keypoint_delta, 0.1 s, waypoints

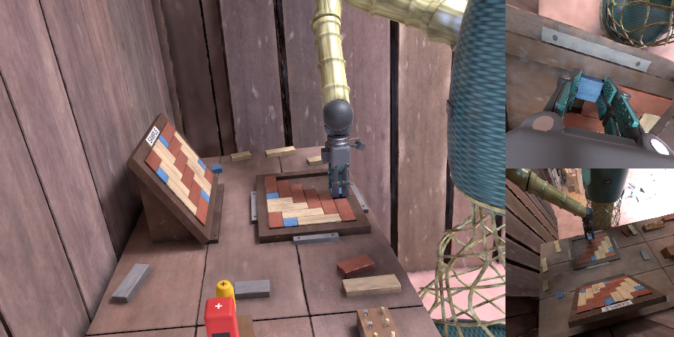R 204 596 1100, 0 100 0, 1 0 -100, 39. Base. Camera 642, -4 42 91, 99 10 0

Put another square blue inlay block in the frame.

R500503499500501462499501539 B500500500
